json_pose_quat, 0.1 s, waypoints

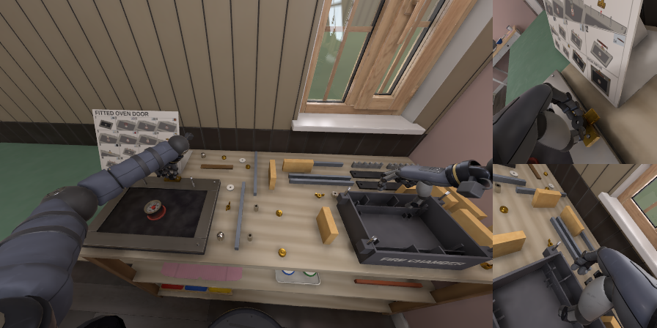R 508 -401 185, 0 0 -100, 82 57 0, 63, tips 15 8 124, 23 86 126, 6 86 125, -10 40 66, -21 39 60. L 598 423 60, 0 0 -100, -10 -100 0, 17, tips 15 -32 124, 24 -63 126, 6 -66 125, -10 -41 64, -21 -40 58. Base. Head 8 42. Camera 133 12 599, 73 11 -67, 14 -99 0
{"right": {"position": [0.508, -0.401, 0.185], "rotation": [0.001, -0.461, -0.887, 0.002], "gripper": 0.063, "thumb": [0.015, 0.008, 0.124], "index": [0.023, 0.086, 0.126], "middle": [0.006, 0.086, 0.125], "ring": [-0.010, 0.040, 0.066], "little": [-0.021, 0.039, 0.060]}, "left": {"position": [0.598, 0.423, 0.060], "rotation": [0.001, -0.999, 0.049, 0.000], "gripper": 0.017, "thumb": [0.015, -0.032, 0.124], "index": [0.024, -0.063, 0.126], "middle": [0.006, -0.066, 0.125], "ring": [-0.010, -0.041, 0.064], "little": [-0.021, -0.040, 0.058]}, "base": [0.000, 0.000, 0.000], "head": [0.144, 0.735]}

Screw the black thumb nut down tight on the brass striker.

{"right": {"gripper": 0.064, "thumb": [0.015, 0.007, 0.124], "index": [0.024, 0.086, 0.125], "ring": [-0.010, 0.041, 0.065], "little": [-0.021, 0.039, 0.059]}, "left": {"rotation": [0.002, -0.945, 0.327, 0.000], "gripper": 0.001, "thumb": [0.017, -0.056, 0.114], "index": [0.022, -0.049, 0.121], "middle": [0.006, -0.054, 0.120], "ring": [-0.010, -0.041, 0.060], "little": [-0.020, -0.041, 0.055]}, "head": [0.133, 0.735]}
